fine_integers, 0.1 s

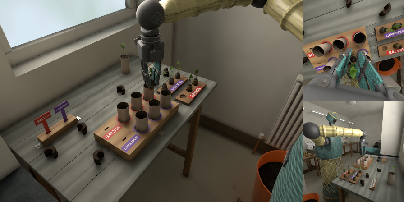R 679 -87 1023, 0 0 -100, -50 -86 0, 22. Camera 258 434 1451, 49 -61 -62, -78 -62 0
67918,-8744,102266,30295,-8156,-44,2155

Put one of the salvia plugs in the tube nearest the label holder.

69101,-5033,102437,30919,-5615,-15,1995
